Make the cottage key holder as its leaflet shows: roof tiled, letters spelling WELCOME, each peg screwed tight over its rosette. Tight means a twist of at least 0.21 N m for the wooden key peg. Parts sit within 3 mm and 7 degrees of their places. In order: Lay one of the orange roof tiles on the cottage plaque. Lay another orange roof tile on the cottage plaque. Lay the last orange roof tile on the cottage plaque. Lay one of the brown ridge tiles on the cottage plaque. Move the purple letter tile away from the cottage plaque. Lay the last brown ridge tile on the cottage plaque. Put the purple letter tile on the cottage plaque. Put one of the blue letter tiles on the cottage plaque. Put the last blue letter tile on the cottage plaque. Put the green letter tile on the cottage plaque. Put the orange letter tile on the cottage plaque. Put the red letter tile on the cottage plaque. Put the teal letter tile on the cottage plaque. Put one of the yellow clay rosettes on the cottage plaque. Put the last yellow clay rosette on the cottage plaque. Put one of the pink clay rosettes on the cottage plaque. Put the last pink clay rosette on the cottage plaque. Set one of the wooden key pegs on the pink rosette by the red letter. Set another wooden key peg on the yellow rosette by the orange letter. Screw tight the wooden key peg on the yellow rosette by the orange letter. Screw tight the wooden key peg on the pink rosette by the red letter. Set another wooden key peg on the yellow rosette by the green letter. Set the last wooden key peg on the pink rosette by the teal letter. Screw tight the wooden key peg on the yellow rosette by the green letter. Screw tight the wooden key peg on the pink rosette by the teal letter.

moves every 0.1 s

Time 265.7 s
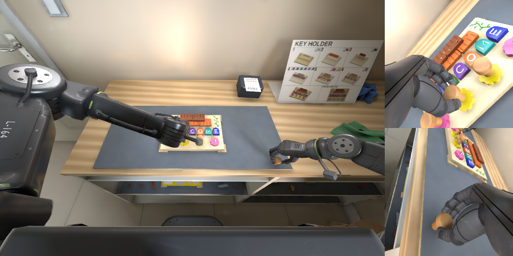C554 R586631308500600500414500551020t513524604i520556605m505557605r492534554l482533549e632551238 L495624331500600500486500401020t512476604i520445605m505444605r491464547l482465543e422549310 E500554

R488488503500491500500t502520493i498488496m500489496l501500498
R474485508500481500500r500500498
R455483515500466500500r500500498l500500498
R440483521500455500500i499488497r500500498l500500498e488511571
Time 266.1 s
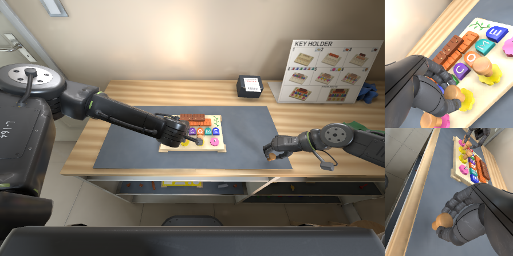C554 R578626312500600500404500529019t513524604i520556605m505556605r492534552l482533547e632553244 L495624331500600500486501401020t512476604i519445605m505444605r491464547l482465543e422549310 E500554

R431483525500448500500
R430484525500447500500r500500498l500500498
R430484524500448500500
R430486523500448500500r500500498l500501498
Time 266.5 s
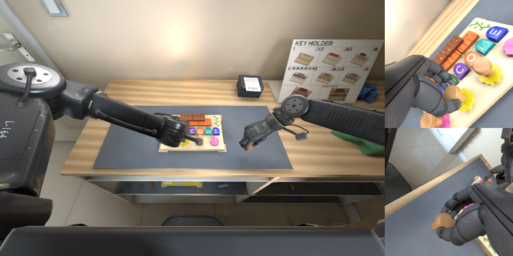C554 R555621320500600500404500470019t513524604i520555605m506556604r492534549l482533544e624555272 L495624331500600500486500401020t512477604i519445605m505444605r491464547l482465543e422549309 E500554

R428489525501447500500e434503586
R427494525501446501500e419494584
R434500522501452500500r499501499l500501499e417486571
R447503517501461500500e427485552
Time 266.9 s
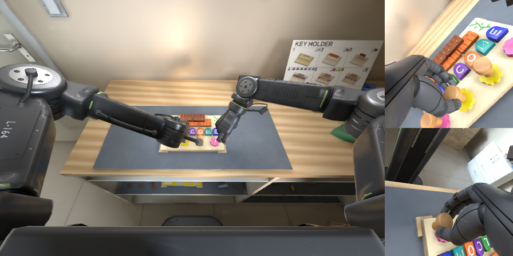C554 R535620327500600500432499427019t513524604i520555605m506556604r492534548l482534543e601555298 L496624330500600500486500401020t512477604i519445605m505444605r491464547l482465543e423549309 E500554

R467503509501476500500e450489531
R484501504501488500500
Rr500501499
hold
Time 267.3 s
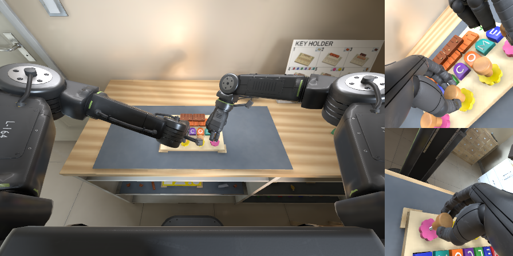C554 R527621330500600500449500414019t512524604i520555605m506556604r491535547l482535543e589552306 L496624330500600500485500401020t512477604i519445605m505444605r491464547l482465543e423549309 E500554

R500500499
hold
hold
hold
R501500499
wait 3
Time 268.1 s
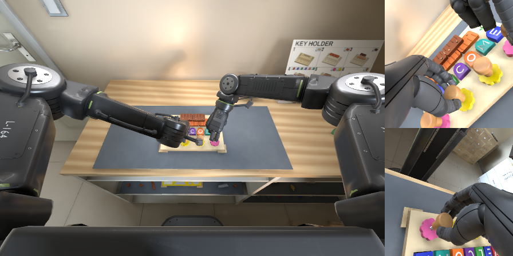C554 R527621330500600500449500414019t512524604i520555605m506556604r491535547l482535543e589552306 L496624330500600500485500401020t512477604i519445605m505444605r491464547l482465543e423549309 E500554

hold
R500501499
R500502499e495498503
R500504499499500500500e494497503
R500505499e494497503
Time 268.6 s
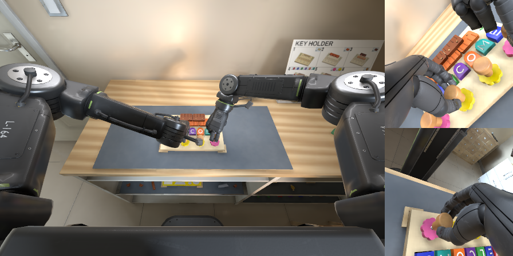C554 R527622330500600500449500414019t512524604i520555605m506556604r491535547l482535543e588551306 L496624330500600500485500401020t512477604i519445605m505444605r491464547l482465543e423549309 E500554

R500506499e494500503
R500507499
hold
hold
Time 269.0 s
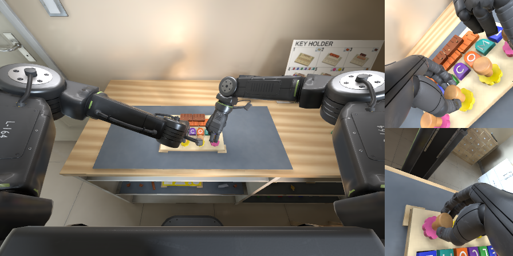C554 R527624330500600500449499414019t512523604i520555605m505556604r491535547l482535543e587551307 L496624330500600500485500401020t512477604i519445605m505444605r491464547l482465543e423549309 E500554

hold
Rt503519494i498491497m499492497r500501500 Lt503480493i499510496m500509496
Rt503517495m499493498 Lt503482494i499509497m500508497e495511498
Rt503516495i499492498 Lt503484495i499508497e489524495
Rt503515496i499493498m500494498 Lt502485495e486536492
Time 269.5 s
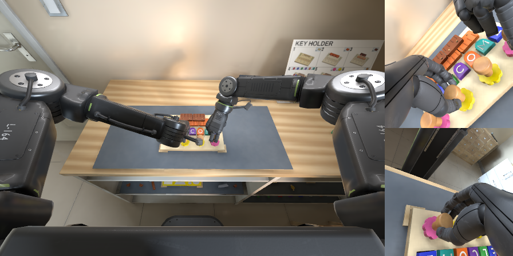C554 R527623330500600500449500414020t513523604i520555605m505556605r492536547l482535543e587551307 L496624330500600500485500401020t513477604i520445605m505444605r491464547l482465543e421551309 E500554

R500501499500502500500t503514496m500495498 L500500499500502500500t502486496i499507498m500507497e487534491
R500500498500509500500t502513496 L500500499500509500500e486518492
R500499498500520500500i499494498 L500500499499521500500t502487496
R500500498501538500500e526496487 L499500499499538500500m500507498
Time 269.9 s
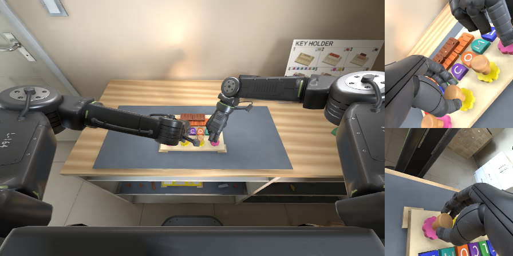C554 R527623330500600500439500421020t513522604i520555605m505555604r492536547l482535543e589551306 L496624330500600499473499404020t513477604i520445605m505444605r491464547l482465543e417559306 E500554

R500500499500553500500t502513497m500496499 L499500499499553500500m500506498
R500500499500562500500e538487477 L498500498500562500500e481484489
R500499499500564501500 L499500498500564499500
R500499499500557501500e523487484 L499500498500557498500t501488497e505457502
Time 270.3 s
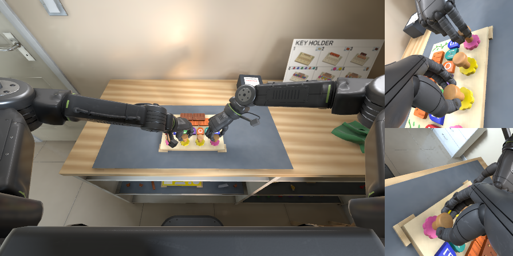C554 R527623330501600500403501475020t513523604i520555605m505556605r492536547l482535543e600547299 L495623330498600499419498442020t512476604i520444605m505442605r491464547l482465543e409552303 E500554

R500499498500548501500t502512497 L499499500500547498500m500508498e512462506
R500499498500536501500e510485491 L499499501500535498500
R500499498500529501500e503487496 L499499500500527499500
R499499499500525501500e502491497 L499499500500524499500
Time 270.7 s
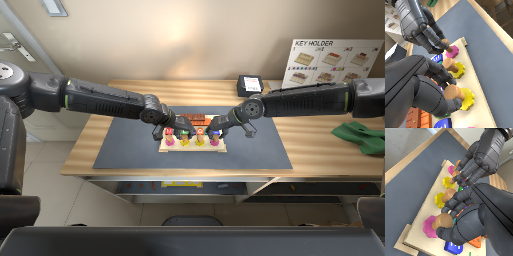C554 R527623330500600500402500517020t513523604i521556605m505556605r492536547l482535543e604542295 L495624331500600499402500479020t513477604i520444605m505443605r491464547l482465543e412543304 E500554

R499500499500524500500e503493497 L500499499500524499500
R499500498500522500500e502499498 L500499499500524499500
R499500498500523500500e509511494 L500499498500525500500
R499500498500530500500 L500500498500530500500
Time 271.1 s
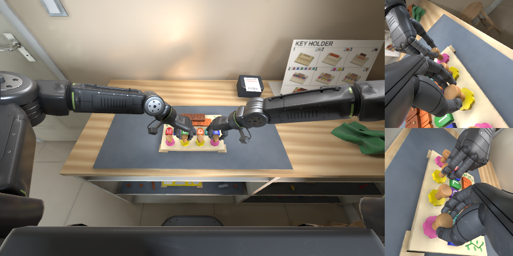C554 R527624330500600499408501539020t513523604i521556605m505556605r492536547l482535543e606541294 L495624331500600499400500502020t514477604i520444605m505444605r491464547l482465543e412549304 E500554

R499501498500539500500 L500500498500538500500
R500500499501549500500 L500499499500548499500
R500500500501557500500 L500499499500557499500e535516515
R500500500501563500500t504511497m500493498e485532511 L500499498500562499500e547507520
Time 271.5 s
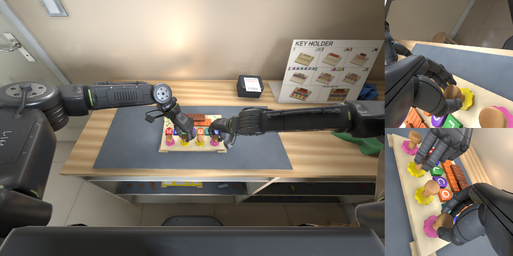C554 R527624330501600499436502577020t512524604i521556605m505557605r492536547l482535543e609552292 L495624331500600500413500549020t514477604i520445605m505444605r491464547l482465543e417557306 E500554

R500500500502560500500e476523519 L500499498500559499500e551495520
R500499499502543500500 L500499498500542500500
Lt500486496i499505498m501505498
hold
